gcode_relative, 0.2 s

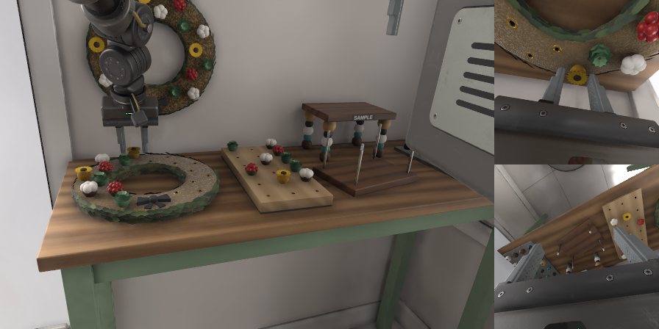R 457 -14 334, 0 0 -100, 0 100 0, 110. L 667 504 52, 33 6 -94, -18 98 0, 36. Camera -120 323 328, 92 -10 -37, -8 -100 5

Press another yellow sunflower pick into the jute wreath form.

T2 G91 G1 X-0.2 Y-0.2 Z0.8 A0.0 B0.0 C0.0 S42.6
